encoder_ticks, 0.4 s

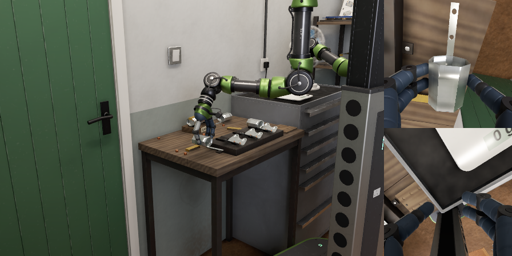R joints 8 -9 120 41 -101 110, 408 -196 188, 0 0 -100, -28 -96 0, 39, tips 0 -29 145, 12 28 146, -12 28 146. L joints 40 -9 102 -38 -79 -109, 308 498 82, 0 0 -100, -31 95 0, 48, tips 0 33 145, 12 -32 147, -12 -32 147. Torso joints 807. Base. Camera -891 1354 558, 80 -53 -28, -56 -83 -2
2142,1945,3417,2510,896,3297,39,0,-29,145,12,28,146,-12,28,146,2504,1949,3211,1620,1153,805,48,0,33,145,12,-32,147,-12,-32,147,807,0,0,2048

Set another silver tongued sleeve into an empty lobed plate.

2141,1945,3417,2510,896,3298,39,0,-29,145,12,27,147,-12,27,146,2287,1895,3306,1591,1002,926,34,0,24,143,12,-24,146,-12,-24,145,807,0,0,2048
